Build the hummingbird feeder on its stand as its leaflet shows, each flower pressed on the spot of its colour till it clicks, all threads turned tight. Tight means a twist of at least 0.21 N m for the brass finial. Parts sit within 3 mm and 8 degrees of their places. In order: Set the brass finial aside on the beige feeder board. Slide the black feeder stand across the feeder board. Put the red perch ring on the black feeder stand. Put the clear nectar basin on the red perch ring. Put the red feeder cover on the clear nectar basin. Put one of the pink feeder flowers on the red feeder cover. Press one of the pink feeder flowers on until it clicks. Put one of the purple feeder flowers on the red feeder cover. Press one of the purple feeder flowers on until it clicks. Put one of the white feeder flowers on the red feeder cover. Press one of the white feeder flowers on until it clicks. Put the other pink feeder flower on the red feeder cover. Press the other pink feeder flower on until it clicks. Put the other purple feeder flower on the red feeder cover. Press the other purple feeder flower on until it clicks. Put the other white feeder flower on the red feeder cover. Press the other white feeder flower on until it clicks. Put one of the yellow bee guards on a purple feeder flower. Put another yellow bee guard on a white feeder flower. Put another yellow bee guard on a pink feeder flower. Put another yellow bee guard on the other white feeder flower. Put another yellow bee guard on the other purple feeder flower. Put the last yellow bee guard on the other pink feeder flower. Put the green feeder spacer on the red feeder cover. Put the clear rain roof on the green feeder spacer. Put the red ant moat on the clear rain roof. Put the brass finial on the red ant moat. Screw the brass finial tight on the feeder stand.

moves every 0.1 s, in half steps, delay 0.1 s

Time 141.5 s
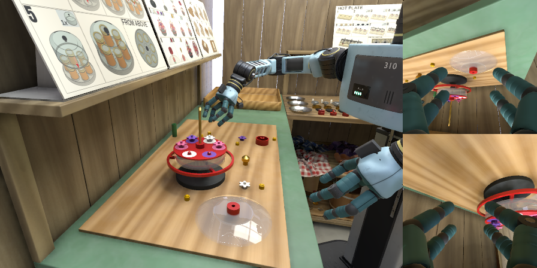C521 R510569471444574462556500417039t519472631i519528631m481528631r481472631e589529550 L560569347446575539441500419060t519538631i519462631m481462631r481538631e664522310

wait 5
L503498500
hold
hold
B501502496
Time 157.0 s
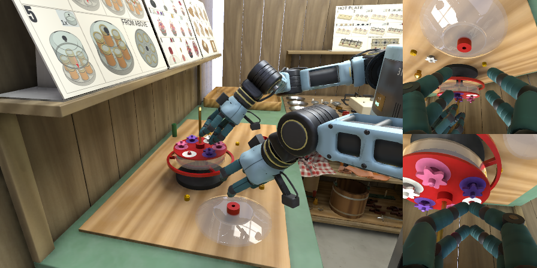C521 R504562413434575502497500400000t519492629i519506629m481507629r481493629e579537476 L521571367465575556415500447044t519530631i519470631m481470631r481530631e586520275

R576486590500502492500r500495502 L562524617501470501500t500499500i500502500m500502500r500498500
R577504603 L558536615501470501500t500489498i500516496m500516496r500484496e385488587
R568520611500498494500 L554548613504470502500t500502501i500495501m500495501r500505501e383522606
R558532618500494500500 L547556609504472502500r500505501
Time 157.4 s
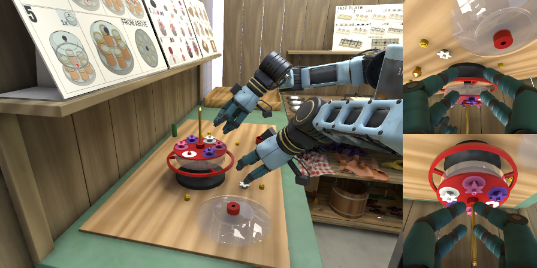C521 R516560428436577502496500400008t519488631i519512631m481512631r481488631e586537489 L530576386455575548425499433027t519523630i519480629m481480629r481520630e570514285

R537540622500488503500 L532558595506476500500
R523542624501484507500 L514558579503482500500i500496501m500496501e445596585
R512534615501482507500 L499550555503488500500e474600555
R509524602501484504500 L490540533500490500500e491588532
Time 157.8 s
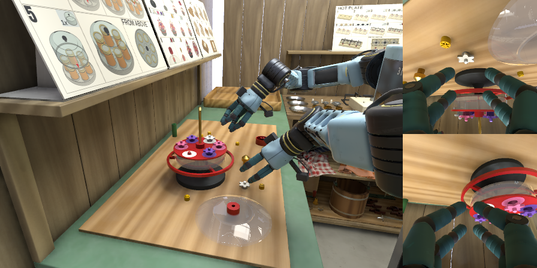C521 R522566448434575498503500400008t519488631i519512631m481512631r481488631e602540506 L535586402450574544434500425039t519527631i519472631m481472631r481527631e554523303

R509512578501488501500 L489526515501494501500e499550514
R511506557500492500500 Le501526507
R510502532
hold
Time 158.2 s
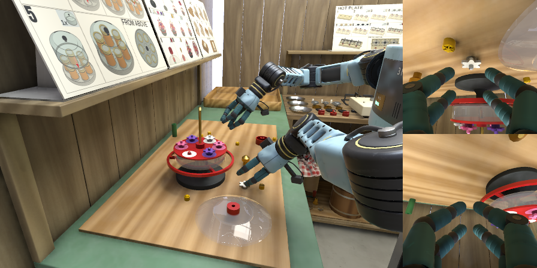C521 R523569460434574493510500401008t519488631i519512631m481512631r481488631e616538514 L533590405448574542437500422039t519528631i519472631m481472631r481527631e553534307

R503500503
hold
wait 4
R502500496
hold
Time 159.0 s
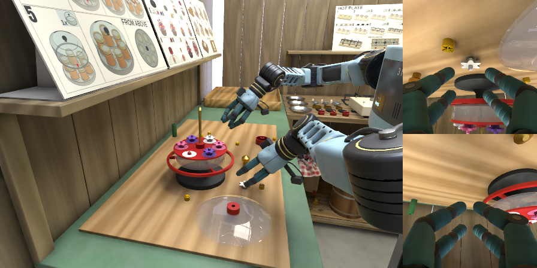C521 R523569462434574493511500401008t519488631i519512631m481512631r481488631e618538515 L533590405448574542437500422039t519528631i519472631m481472631r481527631e554534307

hold
hold
hold
L493510504e501514504
L485520511e504530507
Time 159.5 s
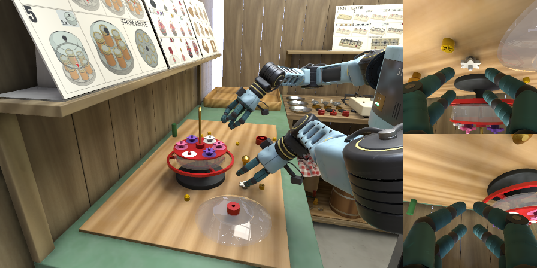C521 R523569461434575493511500401008t519488631i519512631m481512631r481488631e617538515 L533590405448574542437500422039t519528631i519472631m481472631r481527631e554534307

R501498499 L482528513e504536513
L484528515e504534513
L487522512e504530510
L488516508e504522507
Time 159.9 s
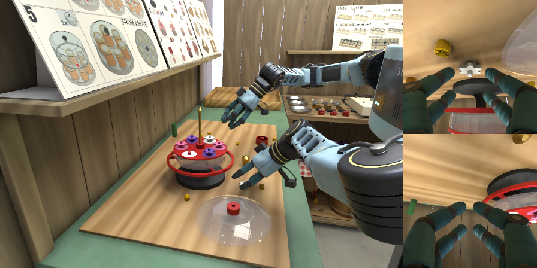C521 R523569461434575493511500401008t519488631i519512631m481512631r481488631e617538515 L530595407448574542437500422039t519528631i519472631m481472631r481527631e554539309

Le504516504
L499504501
hold
hold
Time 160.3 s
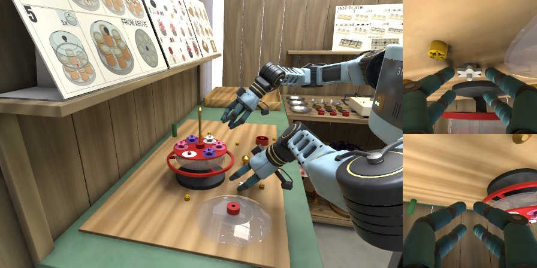C521 R523569461434574493511500401008t519488631i519512631m481512631r481488631e617537515 L529596408448574542437500422039t519528631i519472631m481472631r481527631e555542310

hold
Lt500494500i500506500m500506500r500494500
Lt500488500i500512500m500512500r500488500
Lt500488500i500512500m500512500r500488500
Lt500499499i500504499m500503499r500497499
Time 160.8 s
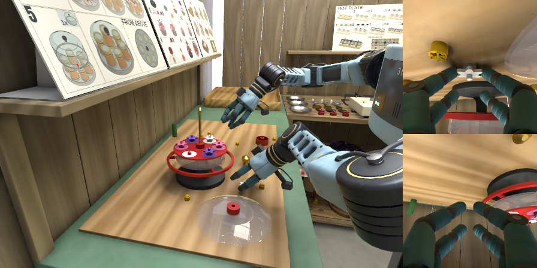C521 R523569461434575493511500401008t519488631i519512631m481512631r481488631e617537515 L529596408448574542437500422028t519521631i519477632m481479631r481520631e555542310

Lt500497498i500509497m500504498r500496498
Lt500494497i500514494m500508496r500492496
L501498499t500492497i500513495
L501492499t500490497i500514495m500508497r500492497
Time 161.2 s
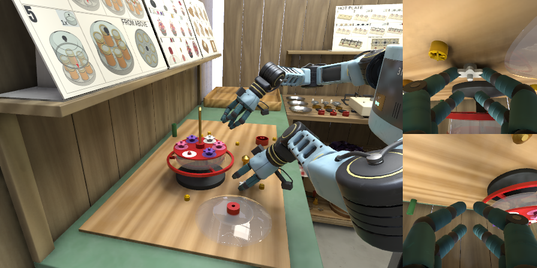C521 R523569461434575493511500401008t519488631i519512631m481512631r481488631e617537515 L529596408448574542437500422027t519522631i519479631m481486629r481513629e555542310

L503486497i500514496
L510480491
L522476483m500501500r500499500
L531476475
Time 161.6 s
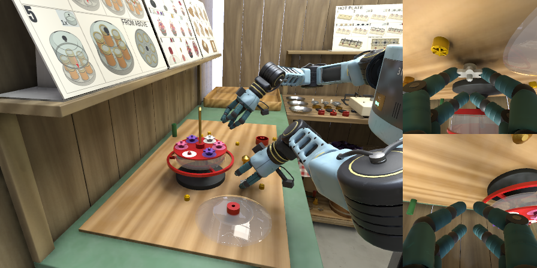C521 R523569461434575493511500401008t519488631i519512631m481512631r481488631e617537515 L529594408448574542437500422026t519521631i519478631m481492627r481508627e555542309

L534478472
L527484479
hold
hold
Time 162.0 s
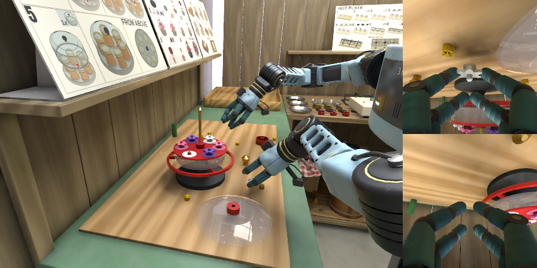C521 R523569461434574493511500401008t519488631i519512631m481512631r481488631e617537515 L534591404448574543437500422026t519521631i519478631m481492627r481508627e556540305

hold
hold
L497474500500502500500
L489446502500506500500e493468495
L467414505500512500500e491444490
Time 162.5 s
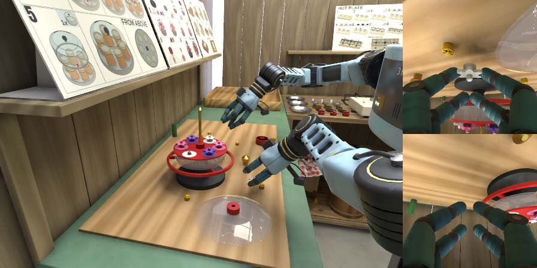C521 R523569461434575493511500401008t519488631i519512631m481512631r481488631e617538515 L534589403448574543437500423026t519521631i519478631m481492627r481508627e557540304

L447396510500518500500
L426390513500522500500
L409392515500524500500
L396404519500528500500
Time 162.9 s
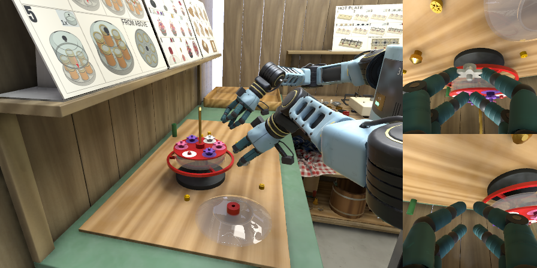C521 R523569461434574493511500401008t519488631i519512631m481512631r481488631e617538515 L525573405453574547429500429026t519521631i519478631m481492627r481508627e555531303

L386418519503530500500
L374444522503532500500
L370468523504532502500
L381500524503528503500
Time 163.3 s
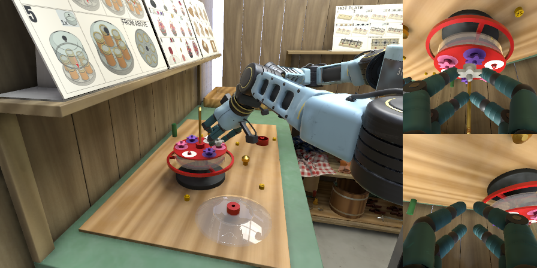C521 R523569461434574493511500401008t519488631i519512631m481512631r481488631e617538515 L505560409462575555418501443026t519521631i519478631m481492627r481508627e553525306

L401526522501524501500e477514558
L434540519501516501500
L461540516501510501500
L484530509
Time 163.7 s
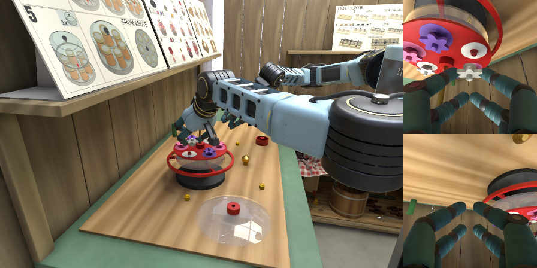C521 R523569461434575493511500401008t519488631i519512631m481512631r481488631e617538515 L490564413471574560411502455026t519521631i519478631m481492627r481508627e549526315

hold
hold
hold
hold
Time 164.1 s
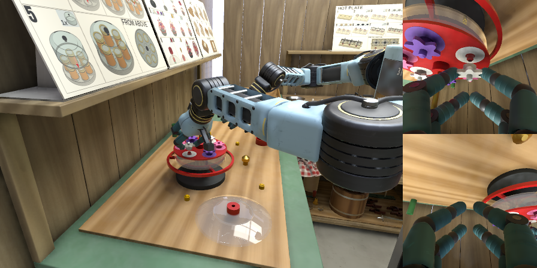C521 R523569461434574493511500401008t519488631i519512631m481512631r481488631e617537515 L488567414471574561410501456026t519521631i519478631m481492627r481508627e548528317

hold
L503506497
L503512497
L503518497
L503518497
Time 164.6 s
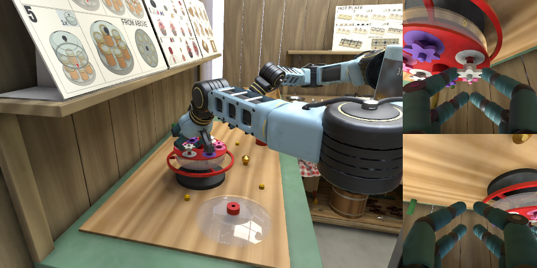C521 R523569461434575493511500401008t519488631i519512631m481512631r481488631e617538515 L488568414471574561410501455026t519521631i519478631m481492627r481508627e549528317

L503514497
Lt500493499i500512497
L501502499t500498500i500504499
Lt500501500i500499500m500499500r500501500
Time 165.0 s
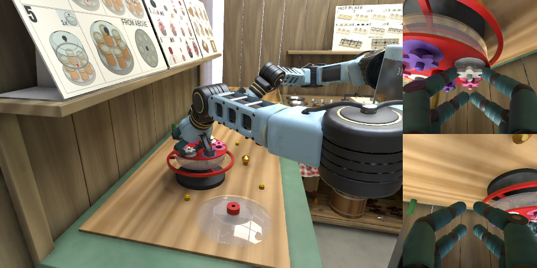C521 R523569461434575493511500401008t519488631i519512631m481512631r481488631e617538515 L488570414471574561410501455026t519521631i519478631m481492627r481508627e549530317

Lt500503499i500497499m500497500r500503500
Lt500505500i500495500m500494501r500506501
Lt500507500i500494500m500487503r500514503
Lt500503500i500498500m500486503r500514503
Lm500488503r500512503
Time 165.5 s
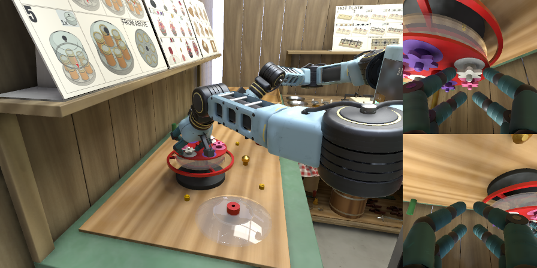C521 R523569461434575493511500401008t519488631i519512631m481512631r481488631e617538515 L488570414471574561410501455037t519526631i519473631m481486628r481514628e549530317

L501496499t500499500r500508501
L501484499m500496501r500505501
L501472499
L504474499m500498500
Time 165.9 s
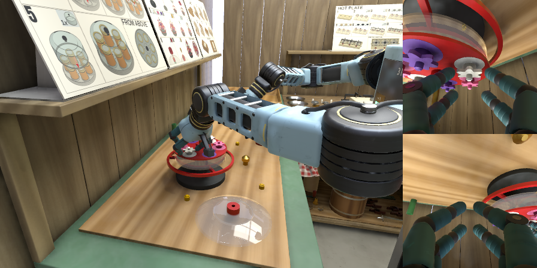C521 R523569461434575493511500401008t519488631i519512631m481512631r481488631e617538515 L488570414471574561410501455038t519527631i519473631m481475631r481526631e549529317

hold
hold
hold
hold
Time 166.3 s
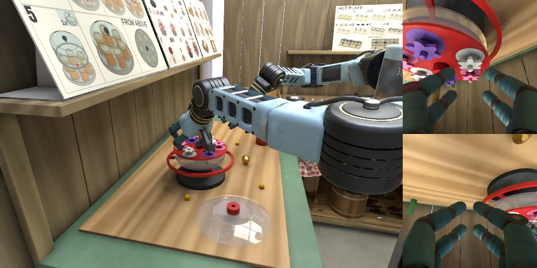C521 R523569461434575493511500401008t519488631i519512631m481512631r481488631e617538515 L489567413471574561410501455038t519527631i519473631m481473631r481527631e549528317

Lt500489500i500512500m500512500r500488500
L501498499
Lt500488500i500512500m500512500r500488500
Lt500496499i500507498m500507498r500493498
Lt500486494i500522490m500522490r500478490
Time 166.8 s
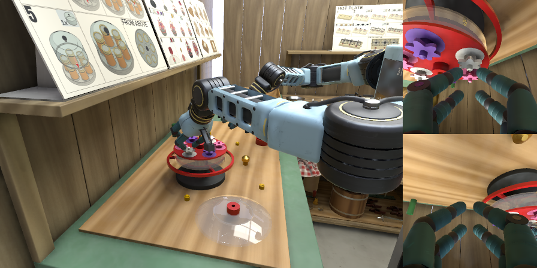C521 R523569461434575493511500401008t519488631i519512631m481512631r481488631e617538515 L488567413471574561410501455014t519515631i519484631m481485631r481515631e549528317

Lt500495498i500509497m500509497r500491497
Lt500486494i500521489m500521489r500479489
Lt500505502i500495503m500496502r500504502
Lt500504502i500496503m500498502r500502502
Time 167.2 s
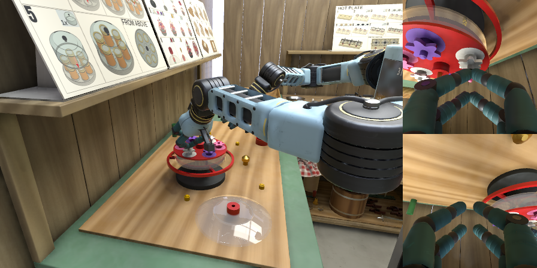C521 R523569461434574493511500401008t519488631i519512631m481512631r481488631e617538515 L488567413471574561410501455000t519507628i519496627m481494627r481505628e549528317

Li500495503m500496502r500504502
Lt500498500i500502500m500503499r500497499
hold
L503504500t500502502i500495502m500496502r500504502
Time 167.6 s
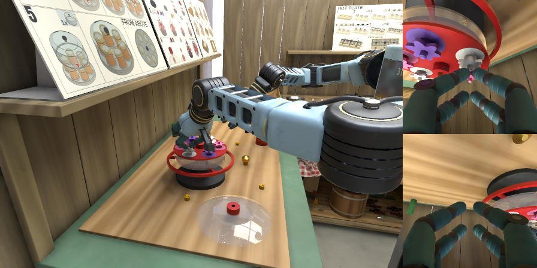C521 R523569461434575493511500401008t519488631i519512631m481512631r481488631e617538515 L488567413471574561410501455001t519510629i519493629m481492629r481507629e549528317

L503510500t500503502i500492503
L503518500499498501500i500492503r500505502
L503522500
L503522500499500501500
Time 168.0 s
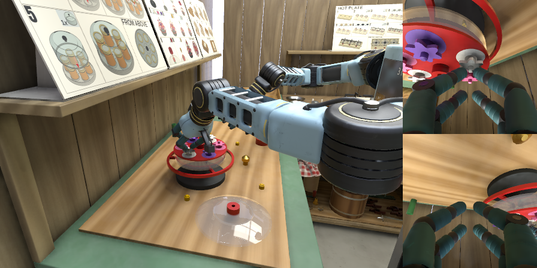C521 R523569461434574493511500401008t519488631i519512631m481512631r481488631e617537515 L489568414470574561411501455007t518512631i519489631m481488631r481511631e549529317

Li500496501
L500520500
Lt501501500
Li500495502
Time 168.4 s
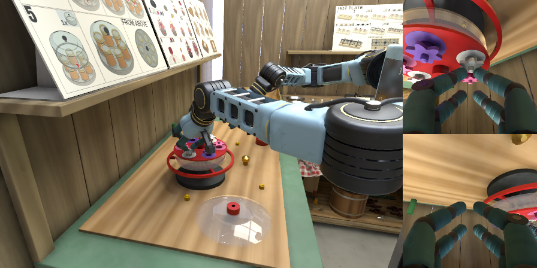C521 R524569461434574493511500401008t519488631i519512631m481512631r481488631e617538515 L489568414469573561411500455007t518512631i519489630m481488631r481512631e549529317

hold
L501516499i500494503
L500498497t501501501
L503478494t501508501i500486503m500493500r500507500
L512456492500506500500t500511501i500483503m500491500r500508500
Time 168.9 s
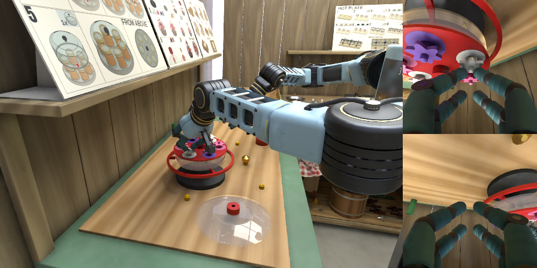C521 R523569461434574493511500401008t519488631i519512631m481512631r481488631e617538515 L489568413470574560411500455008t519513631i519489630m481488631r481512631e549529317

L528440489501514501500i500484501r500507500
L553450482501524501500t500503500i500497499m500496500
L579476474500530500500t500499500i500504499
L599504470500536500500i500506499
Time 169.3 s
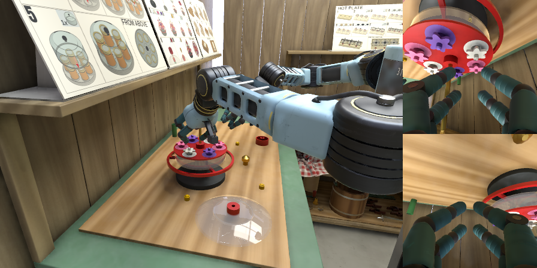C521 R523569461434574493511500401008t519488631i519512631m481512631r481488631e617538515 L494560412475574563407500463032t519522632i519474632m481480631r481520631e549526314

L612528466499538499500
L619546465499540499500
L621556464500540497500e537518442
L618564467500540497500
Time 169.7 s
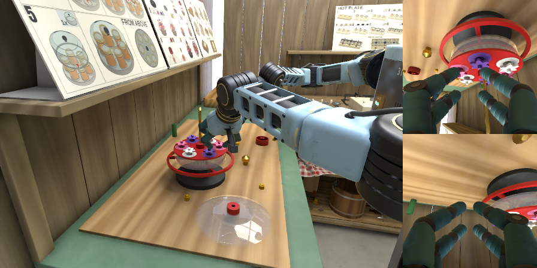C521 R523569461434575493511500401008t519488631i519512631m481512631r481488631e617538515 L512565406488574566402499483026t519521632i519479631m481479631r481520631e554529304

L614570468500538497500
L609580472499536499500
L605584479499534499500
L590582492499530499500
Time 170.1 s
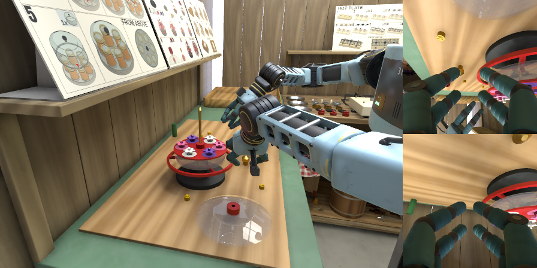C521 R523569461434574493511500401008t519488631i519512631m481512631r481488631e617537515 L530576401502574567400499504025t519521632i519479631m481479631r481520631e561532296

L571576504501524499500
L547562514501518499500
L530546519500512500500
L515526514
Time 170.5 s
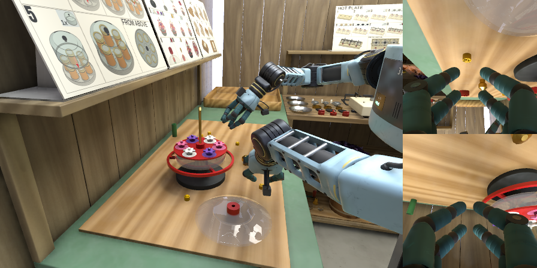C521 R523569461434575493511500401008t519488631i519512631m481512631r481488631e617537515 L542589402511574567401500517025t519521632i519479631m481479631r481520631e563537294

L508512509
hold
hold
hold
L502514511
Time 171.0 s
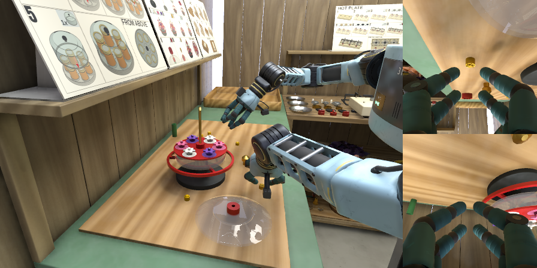C521 R523569461434574493511500401008t519488631i519512631m481512631r481488631e617537515 L543591404512574566402500519025t519521632i519479631m481479631r481520631e562538296

L504528523
L507534526
L506528522
L506516513
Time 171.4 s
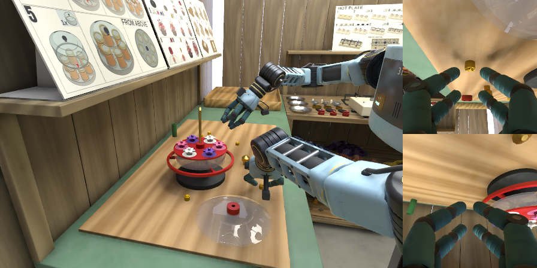C521 R523569461434575493511500401008t519488631i519512631m481512631r481488631e617537515 L543595407513574566402500519025t519521632i519479631m481479631r481520631e561540299

hold
hold
hold
Lt500500499
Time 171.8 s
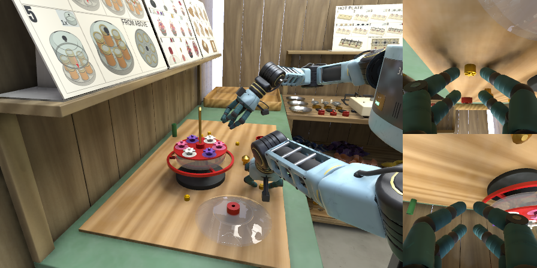C521 R523569461434574493511500401008t519488631i519512631m481512631r481488631e617537515 L544597408512574566402500519026t519521631i519479631m481479631r481520631e560541300

Lt500494500i500505500m500505500r500495500
hold
Lt500495500i500505500m500505500r500495500
L500500500t500498499i500503499m500503499r500497499
Lt500494498i500508497m500508497r500492497
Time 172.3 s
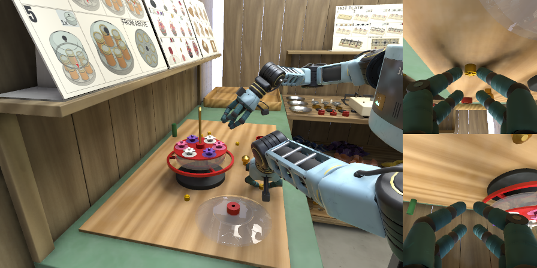C521 R523569461434574493511500401008t519488631i519512631m481512631r481488631e617537515 L544597408512574566402500519018t519516631i519482631m481483631r481517631e560541300

Lt500494498i500509497m500509497r500492497
L501496499t500496499i500506498m500506498r500495498
L501492499t500498499i500503499m500500501r500500501
L501484499m500498501
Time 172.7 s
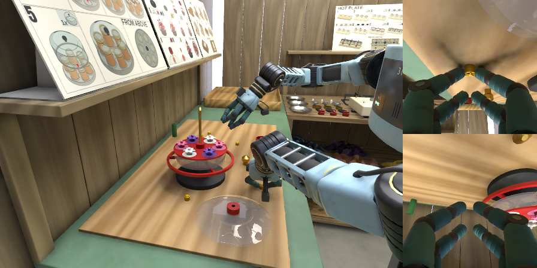C521 R523569461434575493511500401008t519488631i519512631m481512631r481488631e617537515 L544597408512574566402500519011t519513630i519486630m481491629r481509628e560542300

L503478500
L503472500t500498500
L503466500
L501470499
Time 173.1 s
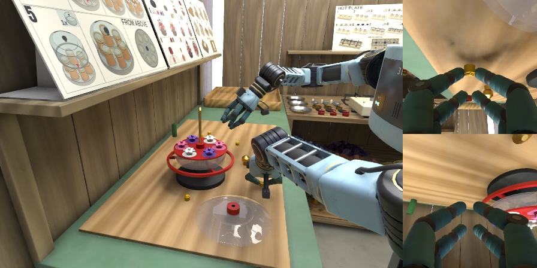C521 R523569461434575493511500401008t519488631i519512631m481512631r481488631e617537515 L544594408512574566402500519012t519513630i519486630m481490630r481511630e560540300

L500480500
Lt500497499i500504499m500501500r500499499
L503496500
hold
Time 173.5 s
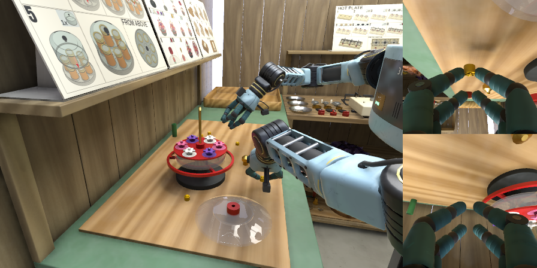C521 R523569461434575493511500401008t519488631i519512631m481512631r481488631e617537515 L544590408512574566402500519012t519513631i519486630m481490630r481510630e560539300

hold
L499476499500502500500
L492452500
L472426501500506500500e485470508
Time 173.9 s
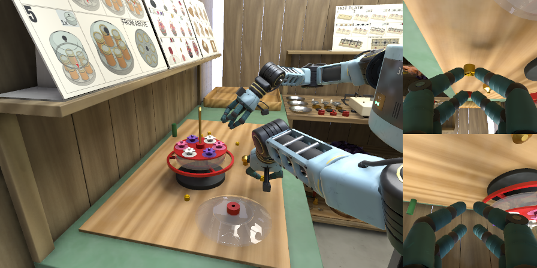C521 R523569461434575493511500401008t519488631i519512631m481512631r481488631e617537515 L544589408513574566402500519011t519513631i519485630m481490630r481510629e560539299

L449412503500508500500
L427408506501510501500
L410410508501512501500
L400420509501512501500i500504499
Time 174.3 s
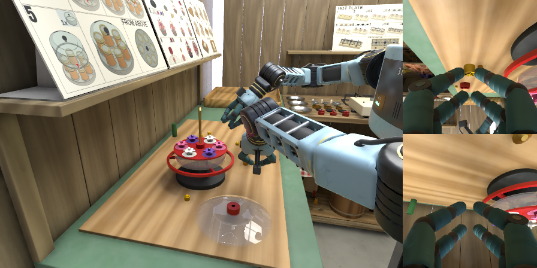C521 R523569461434575493511500401008t519488631i519512631m481512631r481488631e617537515 L536576409515574565403500523011t519513631i519485630m481491630r481510629e557534302

L395428509501512501500m500499500
L392438508501512501500
L393450510500512503500
L409472512500510503500
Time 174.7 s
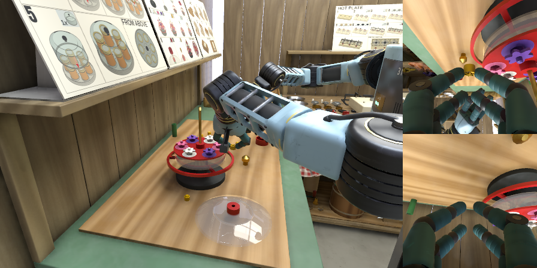C521 R523569461434575493511500401008t519488631i519512631m481512631r481488631e617537515 L519564410520574565405499530011t519513631i519485631m481490630r481510629e551531311

L428494516500508503500
L455514516i500505499m500501500
L478526514500502503500
hold
